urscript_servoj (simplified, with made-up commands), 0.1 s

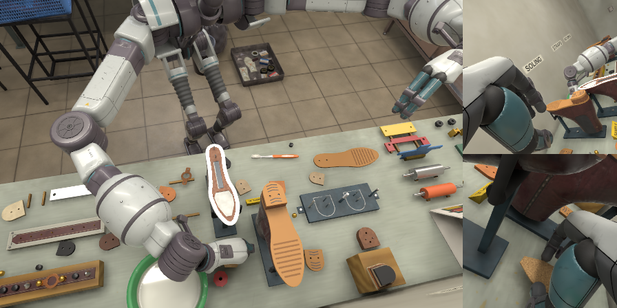R joints 119 49 -83 70 116 -66 -57, 884 -310 25, 1 2 -100, 34 94 3, 23, tips 25 28 134, 25 87 135, 9 55 79. L joints 136 52 -78 77 145 -65 -52, 829 205 383, 11 -53 -84, -20 82 -54, 31, tips 22 -32 153, 30 -83 155, 6 -83 155. Torso joints 280. Base. Camera 1012 -409 909, -43 27 -86, 48 88 3
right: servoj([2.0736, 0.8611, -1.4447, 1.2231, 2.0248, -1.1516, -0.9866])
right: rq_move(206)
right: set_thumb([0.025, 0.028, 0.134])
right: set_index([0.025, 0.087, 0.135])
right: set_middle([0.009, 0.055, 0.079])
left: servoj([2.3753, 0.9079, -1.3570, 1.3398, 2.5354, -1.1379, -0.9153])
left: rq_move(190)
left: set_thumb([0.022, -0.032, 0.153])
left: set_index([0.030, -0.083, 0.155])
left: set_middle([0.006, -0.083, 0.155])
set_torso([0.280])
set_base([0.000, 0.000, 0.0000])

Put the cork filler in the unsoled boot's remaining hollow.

right: servoj([2.0761, 0.8612, -1.4434, 1.2237, 2.0245, -1.1548, -0.9842])
right: rq_move(239)
right: set_thumb([0.025, 0.031, 0.132])
right: set_index([0.026, 0.082, 0.134])
left: rq_move(189)
left: set_thumb([0.021, -0.032, 0.153])
left: set_index([0.029, -0.083, 0.155])
left: set_middle([0.005, -0.084, 0.155])
